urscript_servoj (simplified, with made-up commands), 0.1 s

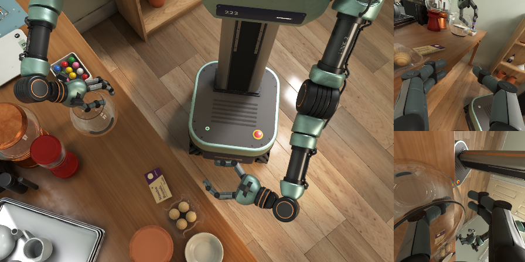R joints -13 75 93 110 -99 -135, 310 -431 107, -35 56 -75, -60 48 64, 30, tips 0 -24 146, 12 24 147, -12 24 147. L joints 38 -9 34 67 -99 -11, 493 -69 41, -36 -91 -20, -93 33 17, 50, tips 0 34 146, 12 -33 147, -12 -33 147. Torso joints 648. Camera 771 -81 1162, -34 -5 -94, -13 99 0
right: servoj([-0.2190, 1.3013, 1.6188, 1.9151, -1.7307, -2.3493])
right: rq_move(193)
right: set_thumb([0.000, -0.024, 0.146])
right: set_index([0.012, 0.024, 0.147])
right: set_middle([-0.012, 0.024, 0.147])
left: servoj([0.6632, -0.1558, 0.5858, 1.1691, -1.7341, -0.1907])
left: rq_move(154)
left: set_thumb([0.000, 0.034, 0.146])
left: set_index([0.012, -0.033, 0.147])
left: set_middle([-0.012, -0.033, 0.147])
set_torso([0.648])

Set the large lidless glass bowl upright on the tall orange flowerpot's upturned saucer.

right: rq_move(210)
right: set_thumb([0.000, -0.019, 0.146])
right: set_index([0.012, 0.019, 0.147])
right: set_middle([-0.012, 0.019, 0.147])
